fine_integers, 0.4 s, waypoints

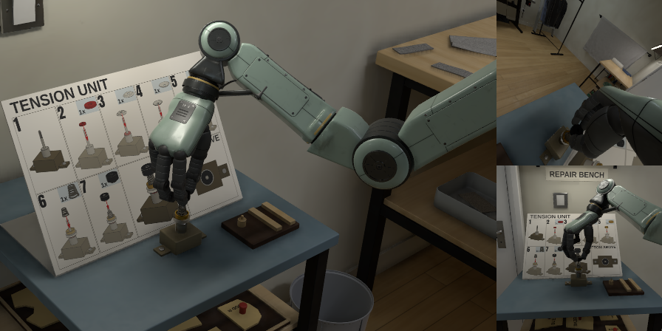R 272 577 113, 0 0 -100, -78 62 0, 18, tips 19 37 148, 31 73 150, 8 74 150, -13 51 67. Base. Camera -924 693 850, 86 -16 -49, -14 -99 8
27158,57690,11281,13631,-28291,-59,1768,1918,3663,14840,3066,7287,15017,819,7394,14951,-1342,5145,6749,0,0,0

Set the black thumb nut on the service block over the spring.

27161,57620,10580,11660,-29147,-49,295,2174,5152,14433,2952,6447,14768,792,6880,14747,-1340,5136,6740,-5,0,2
